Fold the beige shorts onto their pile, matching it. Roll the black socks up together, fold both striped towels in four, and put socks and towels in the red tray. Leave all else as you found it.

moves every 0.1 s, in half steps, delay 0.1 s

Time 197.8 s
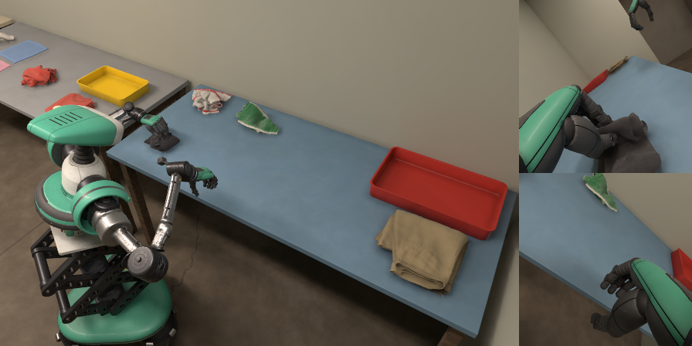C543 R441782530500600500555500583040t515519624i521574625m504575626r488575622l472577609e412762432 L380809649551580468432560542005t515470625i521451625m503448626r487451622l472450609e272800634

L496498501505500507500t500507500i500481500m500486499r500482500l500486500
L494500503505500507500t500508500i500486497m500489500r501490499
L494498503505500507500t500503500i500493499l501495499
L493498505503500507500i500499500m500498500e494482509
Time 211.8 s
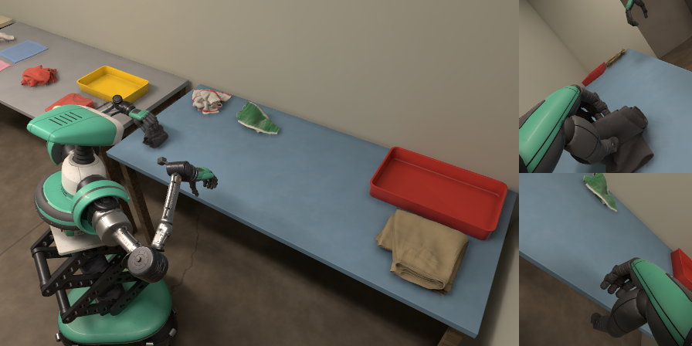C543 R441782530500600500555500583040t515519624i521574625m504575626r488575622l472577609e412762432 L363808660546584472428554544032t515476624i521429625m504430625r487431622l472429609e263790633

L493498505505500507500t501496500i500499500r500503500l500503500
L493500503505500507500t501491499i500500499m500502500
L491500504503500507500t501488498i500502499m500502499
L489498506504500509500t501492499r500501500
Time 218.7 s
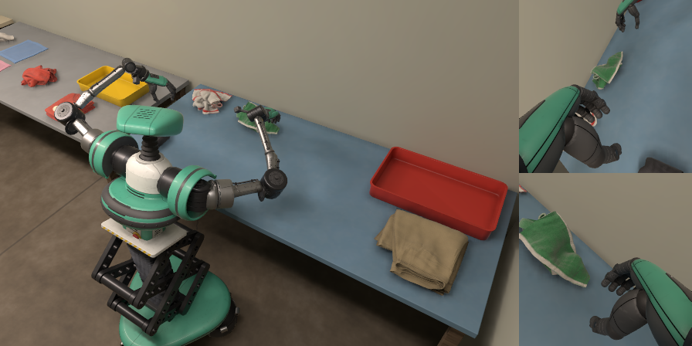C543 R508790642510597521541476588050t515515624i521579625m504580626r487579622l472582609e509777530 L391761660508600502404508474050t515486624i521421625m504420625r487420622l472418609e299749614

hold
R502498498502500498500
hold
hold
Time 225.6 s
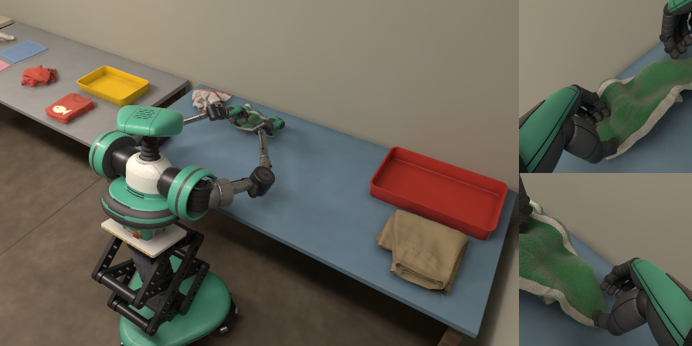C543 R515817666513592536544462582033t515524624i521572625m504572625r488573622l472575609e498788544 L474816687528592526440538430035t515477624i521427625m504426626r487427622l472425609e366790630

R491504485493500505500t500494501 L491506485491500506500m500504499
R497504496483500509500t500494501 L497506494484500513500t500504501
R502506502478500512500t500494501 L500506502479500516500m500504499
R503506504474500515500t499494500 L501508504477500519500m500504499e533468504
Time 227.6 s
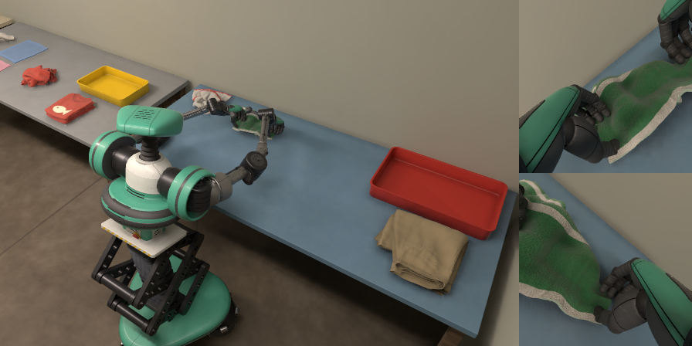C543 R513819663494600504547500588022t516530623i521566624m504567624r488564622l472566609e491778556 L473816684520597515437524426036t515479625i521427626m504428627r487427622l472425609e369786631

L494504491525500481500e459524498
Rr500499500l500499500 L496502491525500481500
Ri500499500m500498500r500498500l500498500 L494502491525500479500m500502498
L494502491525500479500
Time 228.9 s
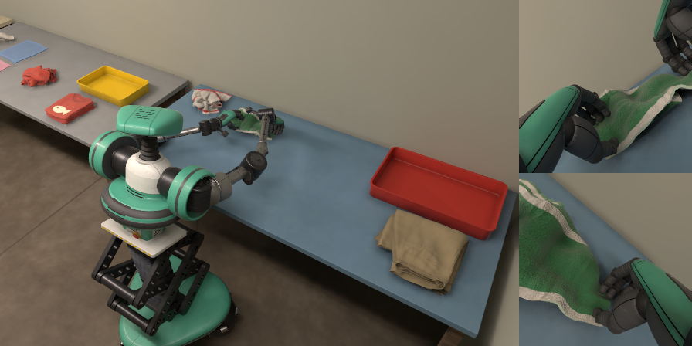C543 R513819663494600504547500588022t516528624i521565625m504564625r488560622l472562609e491778556 L471815683544577547450564441035t515477624i521427625m504428626r487427622l472425609e354800627

R499504496t503533486i500482494m501490496r500499500l500499500
R499504494t505535481i499479491m501488495r500498500l500498500
Rt504528484i499482493r500497500l500498500 Lt501504501
R499502496l500498500
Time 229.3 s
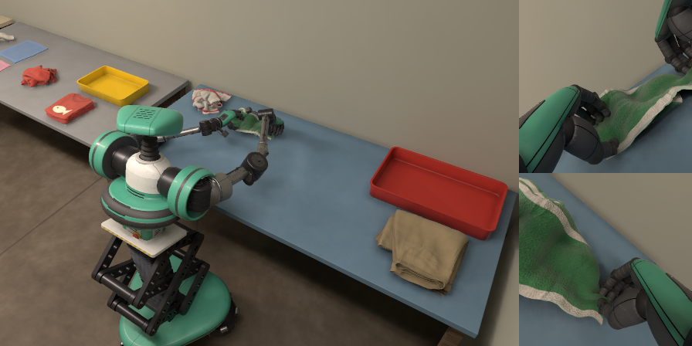C543 R513819662494600504547500588000t516543620i520558623m505556622r488558622l472560609e492778555 L471815683544577547450564441035t515478624i521427625m504428625r487427622l472425609e354800627

R499502496t505528484i500480492m500493498r500497500l500497500
R497502494t504529483i499479491m500492498r500497500l500497500
Ri500478491m500492498r500497500l500497500 Lt500504501
R499504496t505530483i500477491m501491497
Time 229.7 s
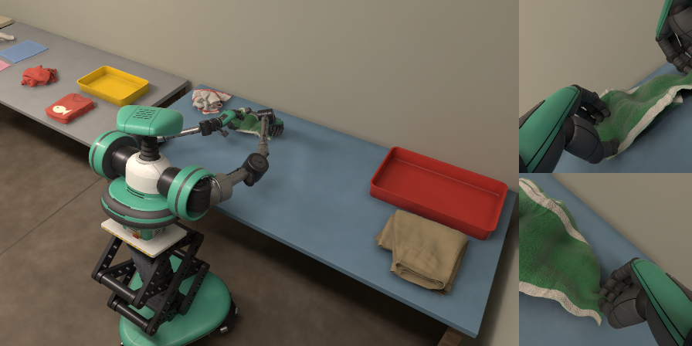C543 R512819661494600504547500588000t516544620i522558624m504554623r488555622l472557609e492779554 L471815683544577547450564441036t515478624i521427625m504428625r487427622l472425609e354800627

R497502496t504530482m501491496r500498500l500497500
Ri494479491m501490496r500497500
Rt505531482i495477490m500490496l500497500 Lt500505500
Rm500489495
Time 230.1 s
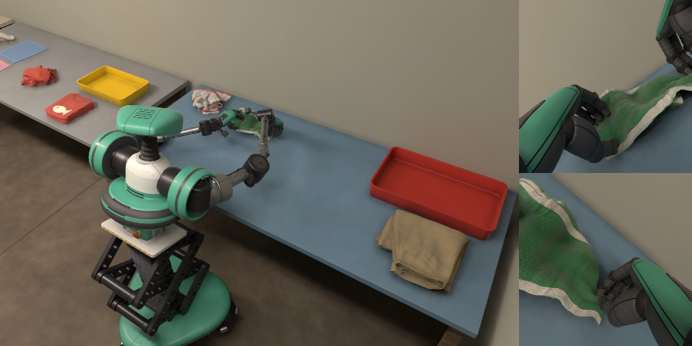C543 R512819661494600504547499588000t515545621i523557625m505554624r488552622l472554609e493779553 L471815683544577547450564441036t515478625i521427625m504428625r487427622l472425609e354800627

Rt506532481i497476489r500498500
Rt506532480i496475488m501488494r500498500l501498500
hold
Rt507533480m502488495r500499500
Ri497474488l500499500
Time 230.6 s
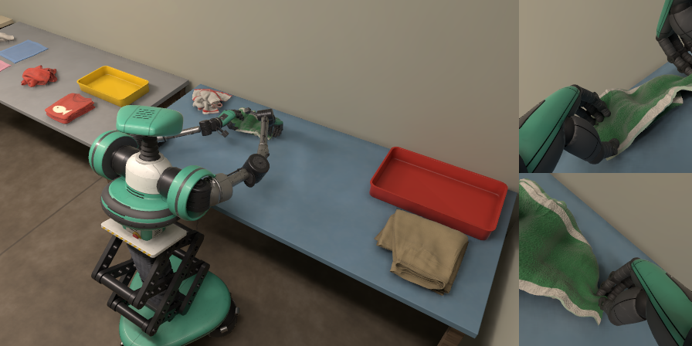C543 R512819661494600504547499588000t514545621i522557626m503553624r488549622l473551609e493779553 L471815683544577547451564441036t515478624i521427625m504428625r487427622l472425609e355800627

Rr500499500
R499498496t506533479m501487494 L500504498
R497486493r500499500l500499500 L497504496
R494478489t506534478i497474487 L495502493
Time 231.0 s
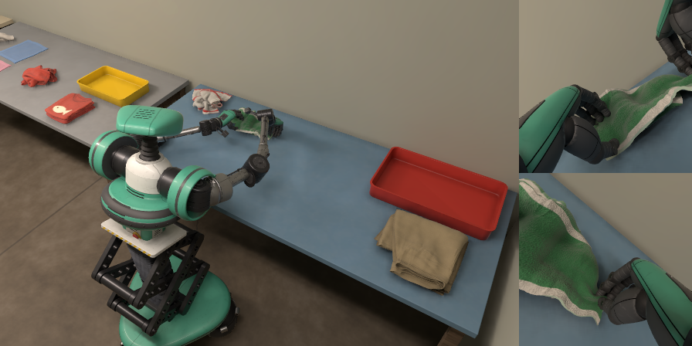C543 R512818661494600504547500588000t515545622i522556626m504553625r488548622l473550609e493779553 L471815683544577547451564441036t515478624i521427625m504428625r487427622l472425609e355800627

R491474487 L494502491
R491482483i497473487 L492502489t501506501
R489488484 L492502489
R488492482 L490502488
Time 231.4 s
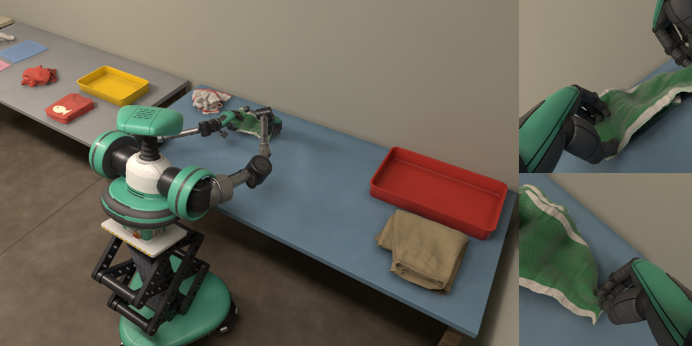C543 R510814658494600504547499588000t514545622i522557626m504553625r488547622l473549609e496779551 L470815681544577547451564441036t515478624i521427625m504428625r487427622l472425609e353801626

R488492482 L489504486
R490494478e519498480 L487504484t500506501
R489494476e518498478 L488502482t499506501
R489494476 L486502480
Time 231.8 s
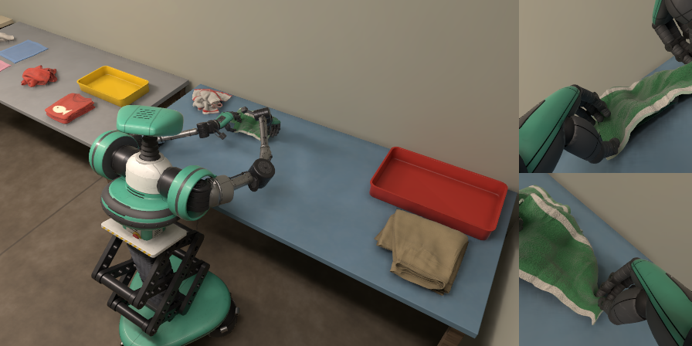C543 R508813654494600504547500588000t514545622i522556626m504552625r488547622l473549609e499780547 L468815678544577547451564441036t516478624i521427625m504428625r487427622l472425609e351802626

R487494474 L484502481e482500501
R489496472 L484504479e480500500
R488498470 L483502477
R488498468 L483502475
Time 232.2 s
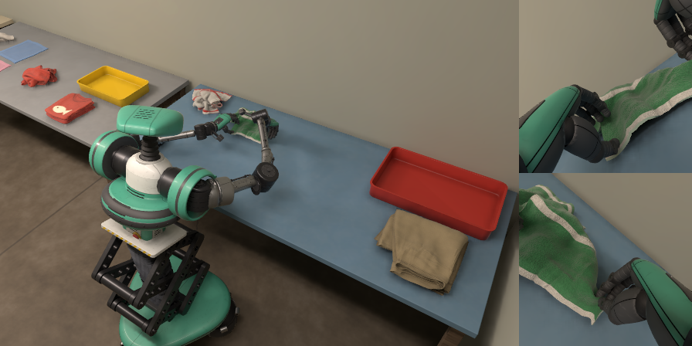C543 R506812649494600504547499588000t514545622i522556626m504552625r488547622l473549609e502781542 L465815674544577547451564441036t515478625i521427625m504428625r487427622l472425609e347802626

R487500466 L481504473t499506500
R491500475 L486504480t499506500
R494500489
hold
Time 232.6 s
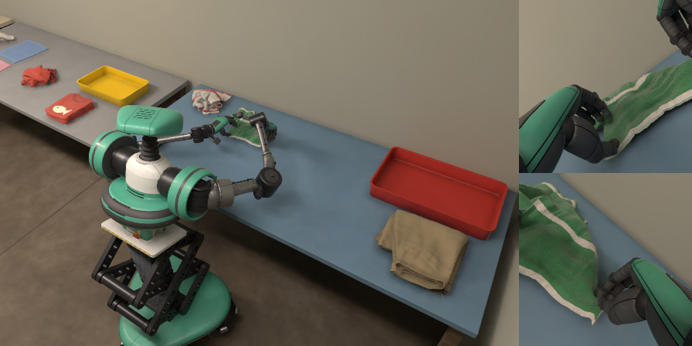C543 R504812643494600504547499588000t514545622i522556626m504552625r488547622l473549609e505782536 L462815670544577547450564442036t515478624i521427625m504428625r487427622l472425609e344803625

hold
hold
L501504504489502508500
L503506507481504516500
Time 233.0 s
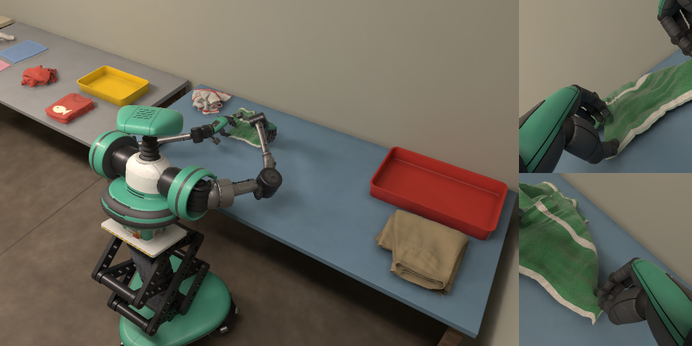C543 R503812643494600504547500588000t514545622i522556626m504552625r488547622l473549609e505782536 L462815669544577547450564441036t515478624i521427625m504428625r487427622l472425609e344803625

L506506509475506521500
L505506507474506523500
L506508509474506523500
L504508509474504521500t499507501
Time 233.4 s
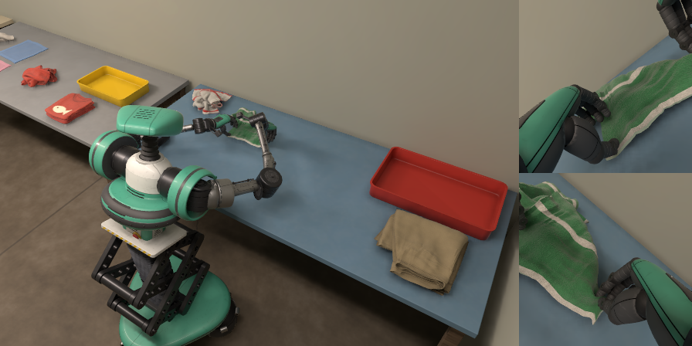C543 R503812643494600504547500588000t514545622i522556626m504552625r488547622l473549609e505782536 L463816670533589531440545434036t515478624i521427625m504428625r487427622l472425609e347797628

L503508507475504521500
L503508507476506523500
L503510507476506523500e537468513
L503510507476504523500
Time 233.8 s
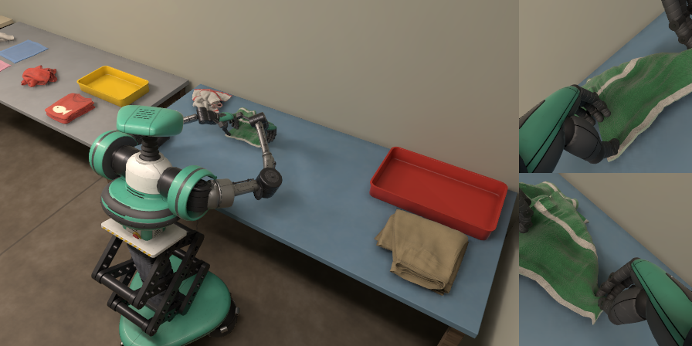C543 R503812643494600504547500588000t514545622i522556626m504552625r488547622l473549609e505782536 L464817671520597513432524430037t515479624i521427625m504428625r487427622l472425609e353792631

L503512507476504523500
L503512506476504523500
L503508504485504515500
hold
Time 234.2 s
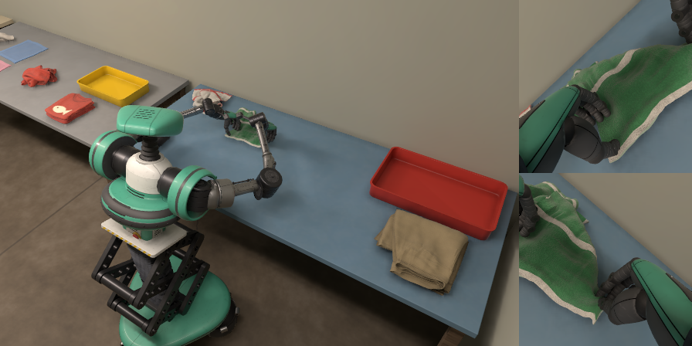C543 R503812643494600504547500588000t514545622i522556626m504552625r488547622l473549609e505782536 L464818671506600496428501431038t515480625i521427625m504428625r487427622l472425609e362786633

Lt499504500i500500501
Lt499503500
Lt500500499i500499500r500502500l500502500
L498506498t501485498i500505499m500503500r500505500l500506500
Lt503469492i500513497m500507498
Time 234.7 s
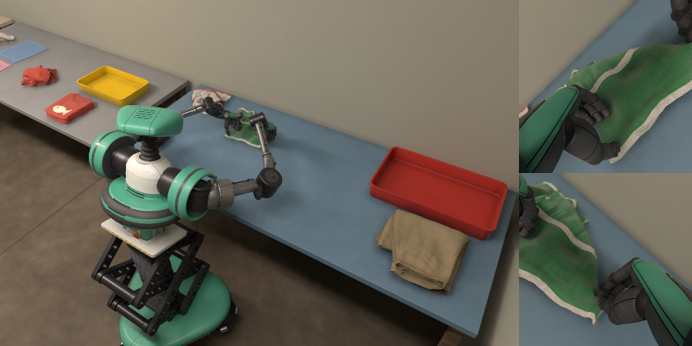C543 R503812643494600504547500588000t514545622i522556626m504552625r488547622l473549609e505782536 L464818671505600495428500431039t515482625i521428625m504428625r487428622l472425609e363785633

L495508497t505458483i499521494m501511496
Lt504466483i499520493m501512496r500504500l500504500
L495502497t503479489i500515495m500510498r500506500l500505500
Li500516495l500505500
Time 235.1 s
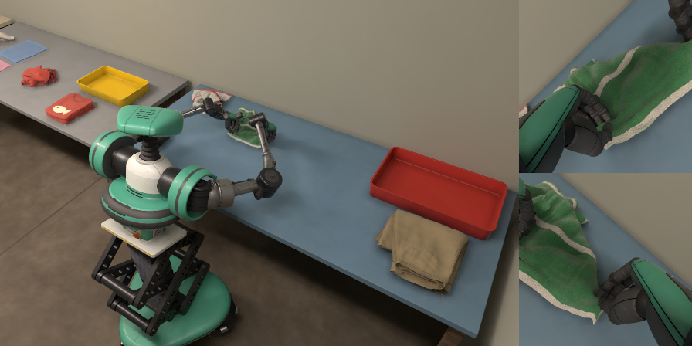C543 R503812643494600504547500588000t514545622i522556626m504552625r488547622l473549609e505782536 L464819670505600495427500431001t517454618i520439623m504437622r487433622l472431609e363786633

L496502499t503478488i500518494m500508498r500504500l500504500
L496502499t503477487i499519493m501509498r500504500l500504500
L495504497t503476486i499520492m501510497r500504500l500504500
L495504497i499521492m500511497r500504500
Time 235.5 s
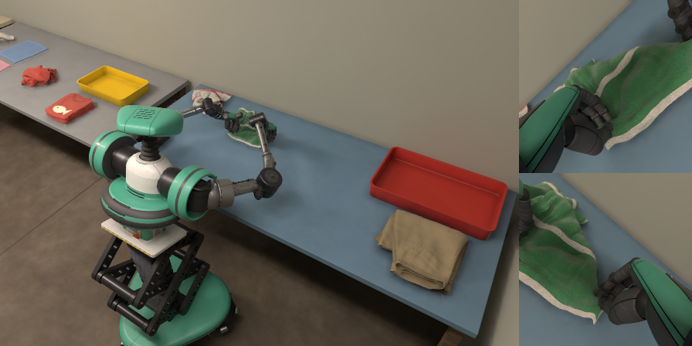C543 R503812643494600504547500588000t514545622i522556626m504552625r488547622l473549609e505782536 L463819670505600495427500431000t517454619i521438624m504439623r487439622l472438609e362786633

L495504497t503475486i500522492
L495504497t503475485l500501500
L495504497t503474484i499523491m501511496r500502500l500502500
Lt502473484m501512496l500503500
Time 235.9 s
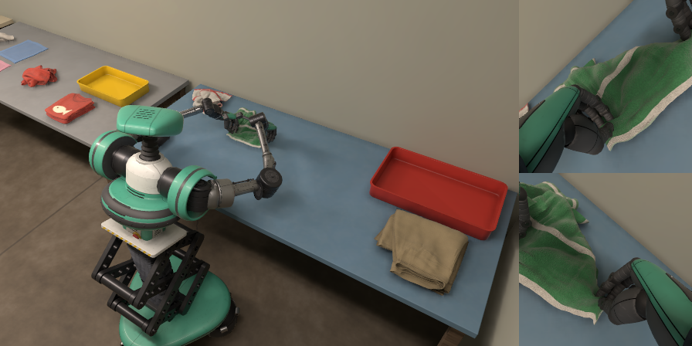C543 R503812643494600504547500588000t514545622i522556626m504552625r488547622l473549609e505782536 L463819669505600495428500431000t518454620i523438625m503441624r487443622l472440609e361786633

L496504499r500502500
Lt502472483
Li491519492m501512496r500502499l501502500
hold
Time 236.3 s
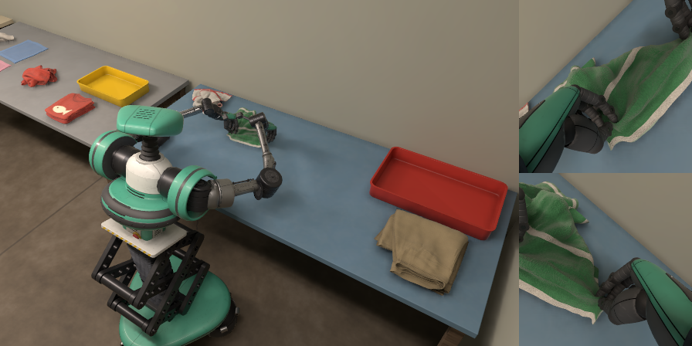C543 R503812643494600504547500588000t514545622i522556626m504552625r488547622l473549609e505782536 L462819669505600495427500431000t517452619i529443624m503442624r487445622l472443609e361786633

Lt504473483m501512495r500502500
Lt504472483i492520491m501513495l500501500
Ll500501500
Lm502513495r500501500
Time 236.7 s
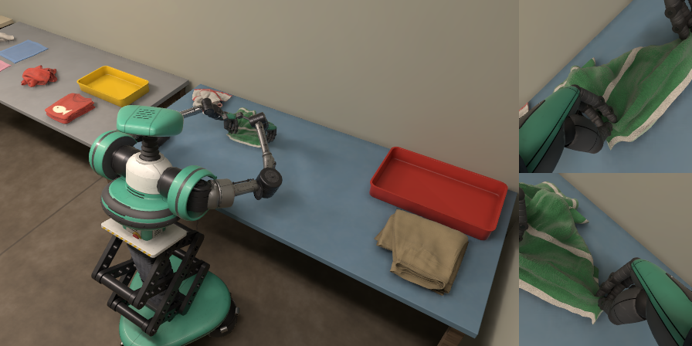C543 R503812643494600504547500588000t514545622i522556626m504552625r488547622l473549609e505782536 L462819669505600495427500431000t516452620i528443625m503443624r487447622l473445609e361786633

L498506500t505472482r500501500l500501500
Lt505471482i490516492
R502498500 L500496500r500501500
R502496500 L500478500i492518491l500501500
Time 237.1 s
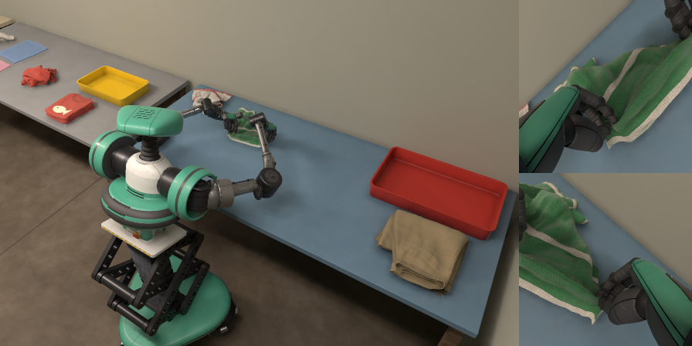C543 R503812643494600504547500588000t514545622i522556626m504552625r488547622l473549609e505782536 L462819669505600495428500431000t515451620i526444625m503442625r487448622l473446609e361786633

R502492500 L500460502500498500500i495522490m502515494
R500488500 L500450500t507472482i497523489r500501500
R498484498502498498500 L500448500502498498500i498524489l500501500
R498480498504498497500 L498450498504498497500
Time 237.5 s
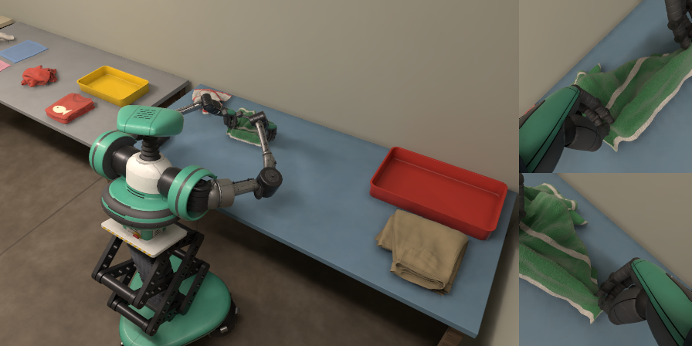C543 R503810643494600504547500588000t514545622i522556626m504552625r488547622l473549609e505782536 L462811669505600495428500430000t512451620i521442625m502441626r487449622l473447609e362784634

R500476498506500497500 L498450498505498495500t508471482
R500470498506500497500 L500450498505498495500m503517492r500501500
R498464498506500497500 L500452498505496495500
R498460498506500497500 L498452498e497478507
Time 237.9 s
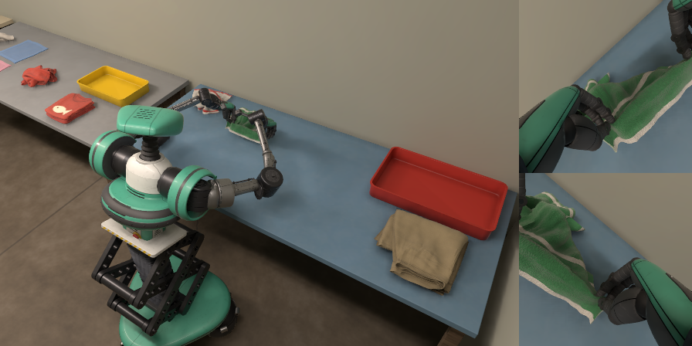C543 R503805642496600507547495588000t514545622i522556626m504552625r488547622l473549609e506781536 L462802669508600499429505429000t513451620i523443626m503440627r487450622l473448609e361781634

R497454496506500497500 L498452498504496497500t507471481e497476507
R497450496506500497500 L498450498503496495500
R497444496506500497500 L499450496505498495500
R497440496506500497500e504474501 L497450496505498495500
